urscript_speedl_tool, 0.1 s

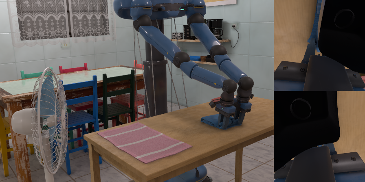R 436 549 1504, -9 98 15, 50 18 -85, 21. L 538 547 1562, -10 98 17, -50 -20 85, 22. Base. Camera 1348, -1 22 98, 100 4 0

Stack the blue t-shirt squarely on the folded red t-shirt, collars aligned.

speedl(in_tool([0.000, 0.001, 0.004, 0.00, 0.00, 0.00]), a=5) # right
rq_move(210) # right
speedl(in_tool([-0.003, 0.013, -0.004, 0.00, 0.00, 0.00]), a=5) # left
rq_move(211) # left
set_base([0.000, 0.000, 0.00])
